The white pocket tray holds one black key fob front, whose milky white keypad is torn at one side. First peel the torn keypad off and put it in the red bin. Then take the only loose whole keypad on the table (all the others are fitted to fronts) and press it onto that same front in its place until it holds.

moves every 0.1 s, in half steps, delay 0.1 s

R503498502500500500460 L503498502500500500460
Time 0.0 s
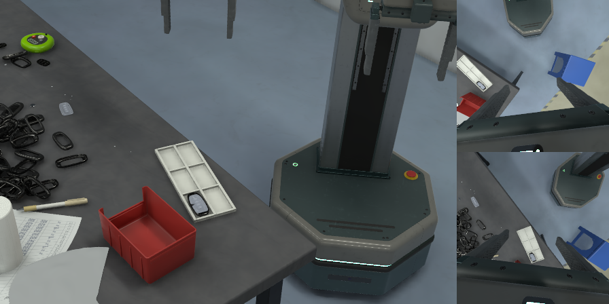C539 R489682584500600500599500489128e465605665 L590671527500600500599500489128e668615559

R501512511500498500460 L493508502496504502460
R499534527500498500460 L476522502489510507460
R496562548500496500460 L456540501483518512474
R495586565500494500460 L438554502478524516500
R495602575500492500487 L426564501475528519500
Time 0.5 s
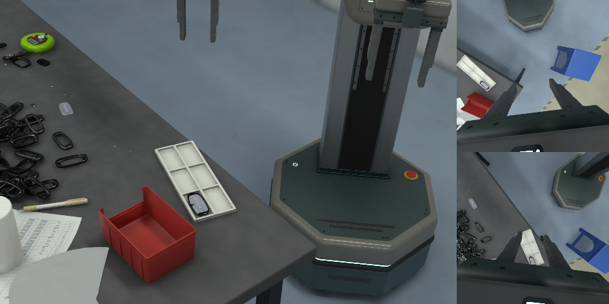C539 R489690589500600500600500491046e462609668 L585675527496600494598503482088e669617558

R495608578500492500500 L422568500474530520500
R498610574500490500500e474580550 L422570500473530522500
R499612570502490501500 L423568501471530521500
R499592547502490501500 L435558502475524519500
R500558513502492501500 L450542502482518514500
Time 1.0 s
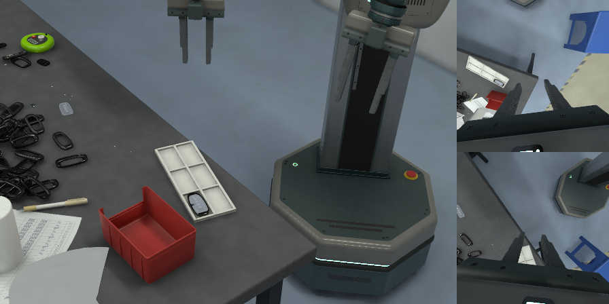C539 R488714605501600500600499498044e455627681 L568691527478595477591511460062e667626555

R502530481500492500500 L463528502489514511500
R504516465499492502500 L472522501490512510500
R504512462499492502500 L476522502491510508500
R504512462499492502500e486568456 L478520503489510507500
R501508463500494500500e493530457 L475520503489510507500
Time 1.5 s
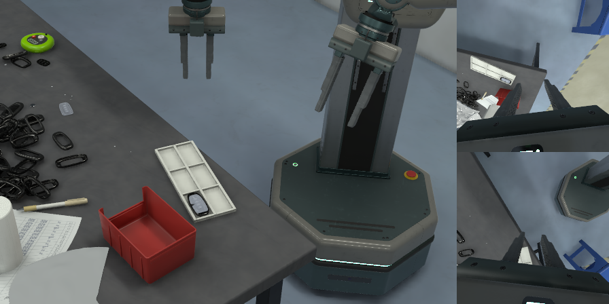C539 R488721600500600500600500504044e452637676 L560698527468590471585514450062e666631553

R502506461500494500500 L475520503489510507500
R505502458500494500500 L475522503491510508500
R507500455500494500500e519426439 L475522503491510508500
R507500452499494502500e525422436 L473522502491510508500e490518497
R506498449497494500500e530422432 L470522502488512509500
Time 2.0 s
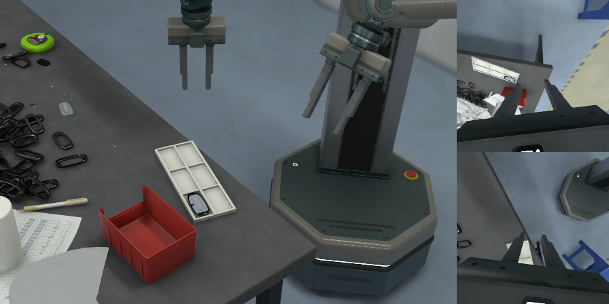C539 R488723591500600501600500509044e452634666 L553703527461586468580514442062e665636553

R506500426497490500500e538422408 L458534502483516512500
R507502399498486499500e546434382 L441550505478522516500
R510506376498484499500 L428562505475528519500
R512506365498482499500 L422566505474530520500
R513506363498482499500 L419562506471530521500
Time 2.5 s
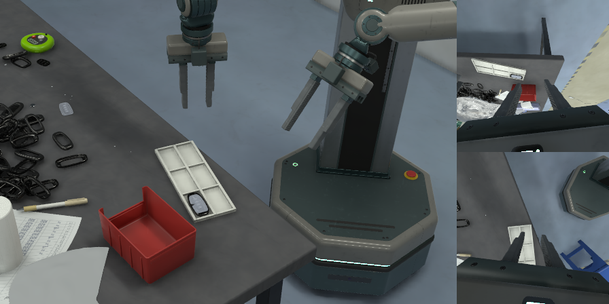C539 R489724571500600501598500518044e461618644 L541713528448577463569513429062e661644552

R512504365497482500500 L420562509471530521500
R510504366497482500500 L419562510470530522500
R510504366497482500500 L421562510470530522500
R510506366497482500500 L419560506473530522500
R511510369497482500500 L418556497474526520500
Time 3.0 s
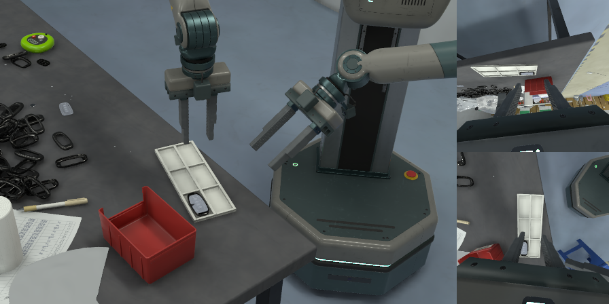C539 R491725541500600501595500531044e473618617 L523727529429559463549505413062e655664551

R509534388497486500500 L410554486482518514500
R507564417497490500500 L401550474489510507500
R502580451497494500500e540554435 L408540469
R499574479e535534451 L426528471
R499546494e529512469 L459512481
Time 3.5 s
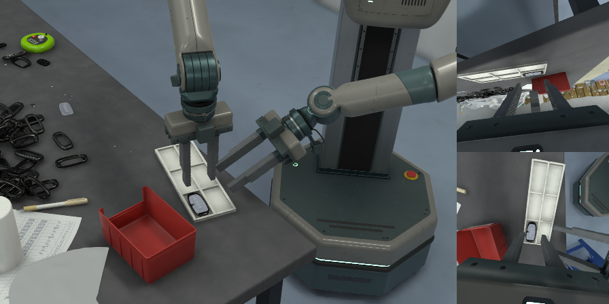C539 R492737520501600501592499539044e484629597 L503739525421551467539500408062e640679557

L485500491499498502500
hold
L501496498
hold
hold
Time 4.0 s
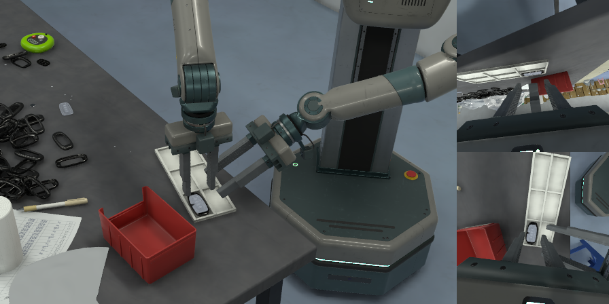C539 R492742520500600500592500540044e487630594 L499740523420550466540500408062e633679560

hold
hold
L505496504
R504494505 L506496505
hold
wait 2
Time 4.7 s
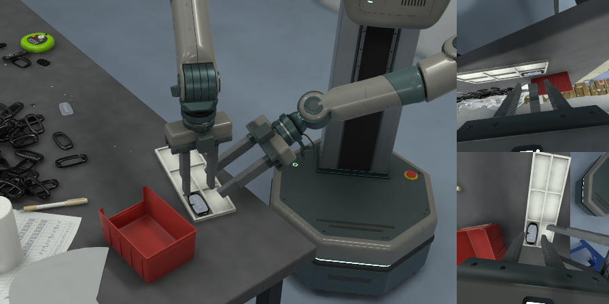C539 R492741520500600500592500540044e487629594 L500740524421550466540500408062e634680560

L502496501
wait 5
R502496501
hold
Re502512497 Le497502500
L503496502
Re503516500 L503496502e497502498
Re502518501 Le497502498
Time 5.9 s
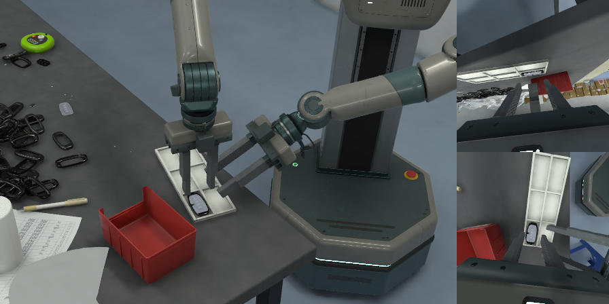C539 R492741520500600500592500540044e487630594 L500740523421550466540500408062e634680560

R503496502e500524503 Le498506496
Re502524504 Le498506496
Re502526504 Le498504496
Re502528504 Le498504496
Re502530504 Le498506496
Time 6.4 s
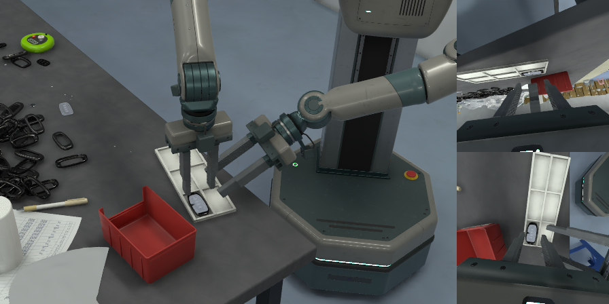C539 R492741520500600500592500540044e487633596 L500740523421550466540500408062e634681559

Re504532505 L502496504e498506496
R500496503e504534505 Le497506498
Re504534505 Le498506499
Re504534505 Le497506500
Re505534504 Le497506500
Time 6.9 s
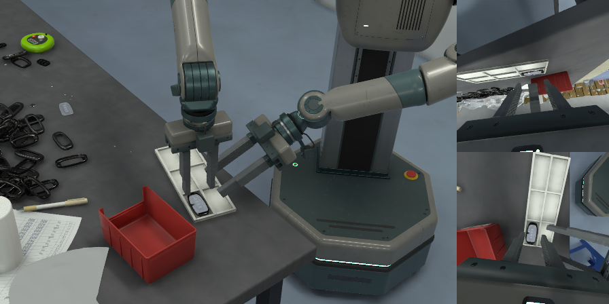C539 R492741520500600500592500540044e487638599 L500739524421550466540500408062e635682558

Re505536504 Le497506500
Re506536502 Le498506503
Re506536502 Le498506503
R502498501e506536502 Le496506505
Re507536501 Le496508505
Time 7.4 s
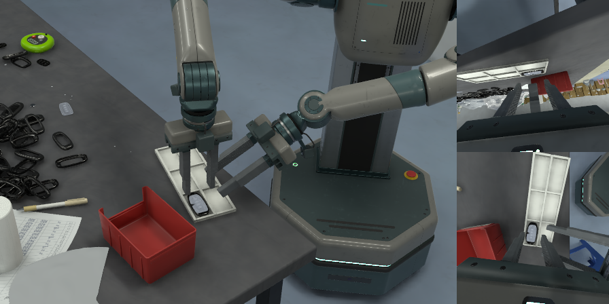C539 R492741520500600500592500540044e487644601 L500739524421550466540500408062e635683557

Re509536502 L502498501e496508505
R503498502e507534501 Le496508505
R503498502e506528499 Le496506505
Re505524496 Le496506505
hold
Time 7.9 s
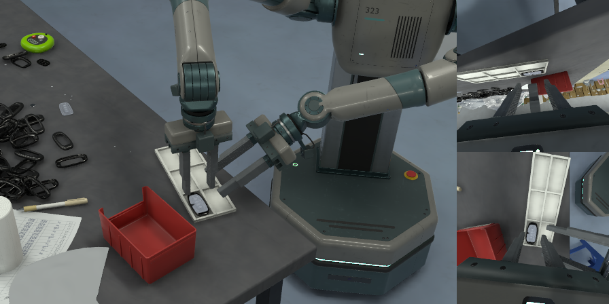C539 R492741520500600500592500540044e488650603 L500740523421550466540500408062e635685558

Re505516494 L503500502e496506502
Le496504502
hold
hold
hold
